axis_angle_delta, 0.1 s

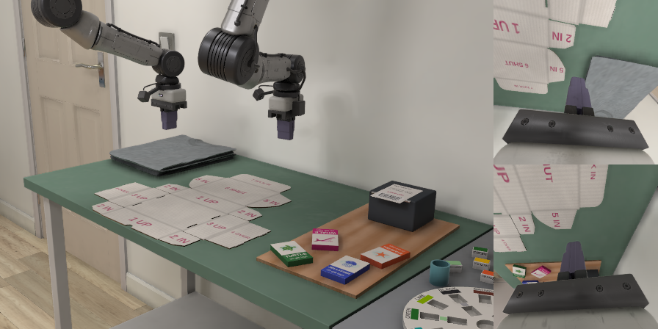R 180 -100 973, 0 0 -100, 99 17 0, 0. L 40 210 973, 0 1 -100, 0 100 1, 0. Base. Camera -997 -1097 1339, 69 67 -28, 70 -72 1

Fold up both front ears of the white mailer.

right position: 0.0 0.0 -1.5; gripper: 0.0
left position: 0.0 0.0 -1.5; rotation: 0.31 0.95 -0.09 0.1; gripper: 0.0
base: 0.0 0.0 0.0
